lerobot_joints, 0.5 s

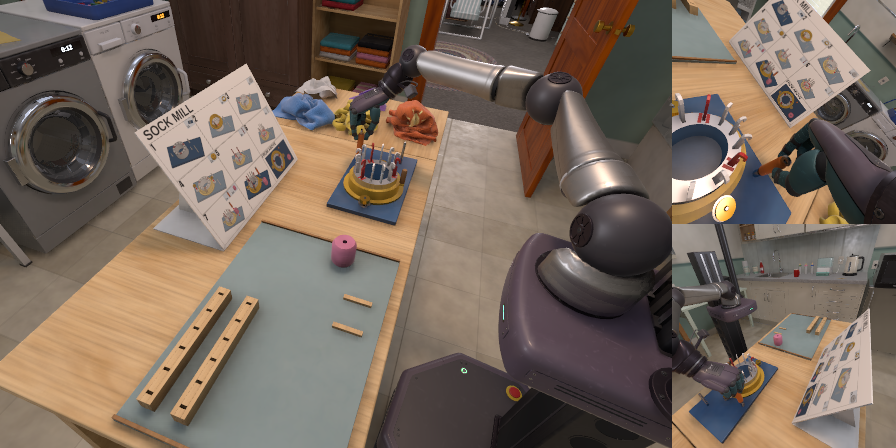R joints 70 82 77 50 -41 65 -63, 596 -378 113, 2 1 -100, 84 54 3, 6, tips 16 31 124, 16 58 126, 7 45 63, -10 43 56, -22 42 51. Torso joints 618. Base. Camera 286 516 624, 28 -69 -67, -90 -43 7
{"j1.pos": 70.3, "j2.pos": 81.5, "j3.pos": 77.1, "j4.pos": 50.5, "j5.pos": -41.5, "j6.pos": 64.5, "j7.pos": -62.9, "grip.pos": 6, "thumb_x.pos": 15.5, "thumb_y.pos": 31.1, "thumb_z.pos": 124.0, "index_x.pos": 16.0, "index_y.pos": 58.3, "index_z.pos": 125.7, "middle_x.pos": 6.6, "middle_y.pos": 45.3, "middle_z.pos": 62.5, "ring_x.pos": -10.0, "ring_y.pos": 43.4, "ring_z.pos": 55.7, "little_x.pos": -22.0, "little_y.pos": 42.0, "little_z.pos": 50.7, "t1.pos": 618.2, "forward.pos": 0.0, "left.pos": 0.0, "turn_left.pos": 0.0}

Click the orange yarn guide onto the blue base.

{"j1.pos": 70.2, "j2.pos": 82.3, "j3.pos": 77.0, "j4.pos": 50.5, "j5.pos": -41.8, "j6.pos": 64.0, "j7.pos": -63.1, "grip.pos": 0, "thumb_x.pos": 18.5, "thumb_y.pos": 48.1, "thumb_z.pos": 119.0, "index_x.pos": 18.9, "index_y.pos": 42.0, "index_z.pos": 119.1, "middle_x.pos": 6.5, "middle_y.pos": 44.7, "middle_z.pos": 63.2, "ring_x.pos": -10.1, "ring_y.pos": 42.8, "ring_z.pos": 56.0, "little_x.pos": -21.5, "little_y.pos": 41.5, "little_z.pos": 51.3, "t1.pos": 618.3, "forward.pos": 0.0, "left.pos": 0.0, "turn_left.pos": 0.0}
